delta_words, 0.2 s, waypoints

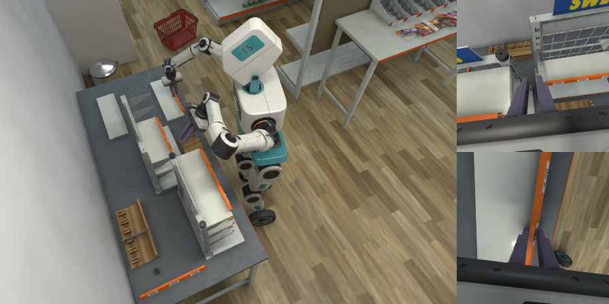R -383 1680 1563, 0 100 1, 90 -1 43, 19. L -229 1289 905, -56 78 -27, -42 0 91, 18. Base. Camera 1709, -1 84 54, 100 1 0

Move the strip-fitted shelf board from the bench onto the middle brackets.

R right 0 close 19 L right 0 B500500500
